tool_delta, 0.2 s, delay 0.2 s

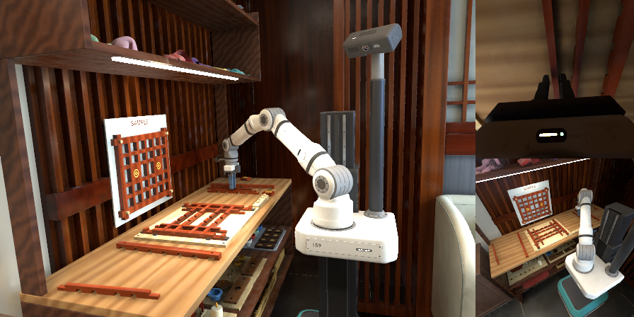R -48 428 1798, 0 100 0, 34 0 94, 22. Base. Camera 455, -1 15 99, 100 5 0

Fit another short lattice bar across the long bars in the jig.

R500500522 B500500500
